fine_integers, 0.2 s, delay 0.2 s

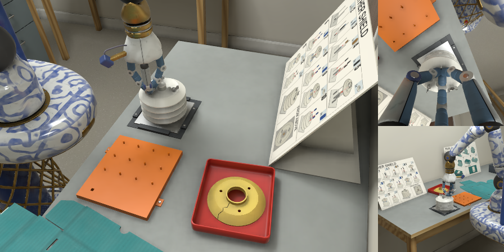R 381 119 105, 1 0 -100, -46 89 0, 0, tips 0 -7 145, 6 4 145, -7 7 145. Base. Camera 729 -473 614, -28 67 -69, 94 34 -6
38056,11885,10519,-7441,30466,-32,0,0,-693,14459,558,389,14462,-708,723,14547,0,0,0

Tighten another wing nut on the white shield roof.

38185,11818,10419,7806,30362,-90,0,0,-200,14186,-148,-48,13968,-3,35,14049,13,-14,-2
